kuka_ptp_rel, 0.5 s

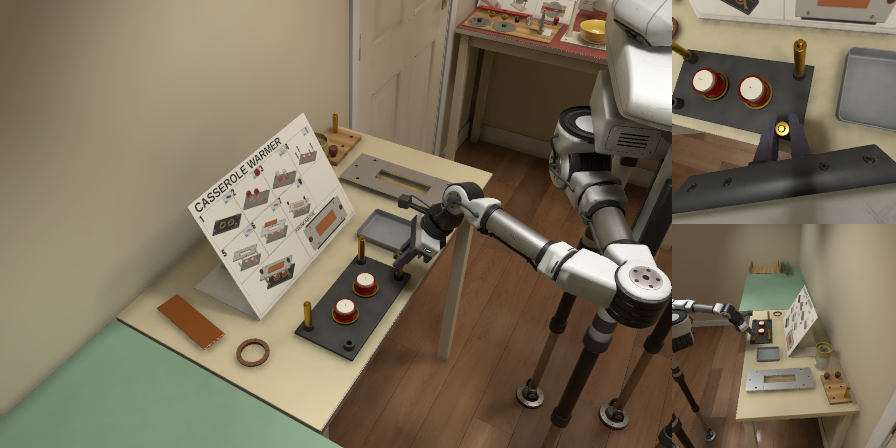R joints -108 88 90 144 114 68 -47, 590 184 69, 53 6 -85, 12 -99 0, 15. Torso joints 643. Base. Camera 479 1130 1011, 20 -72 -66, -97 -25 -1

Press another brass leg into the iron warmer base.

GRIP(36.2)
